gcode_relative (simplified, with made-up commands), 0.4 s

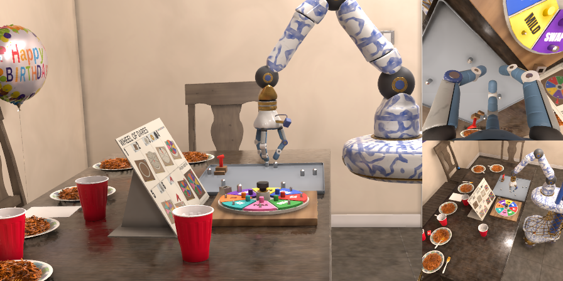R 463 56 887, 1 1 -100, 96 27 2, 27, tips 0 -21 146, 19 11 146, -18 11 147. Base. Camera 304 2194 1292, 16 -97 -16, -99 -15 -5

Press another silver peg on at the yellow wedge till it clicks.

G91 G1 X-31.3 Y-50.1 Z-54.0 A0.0 B0.0 C0.0 S26.6
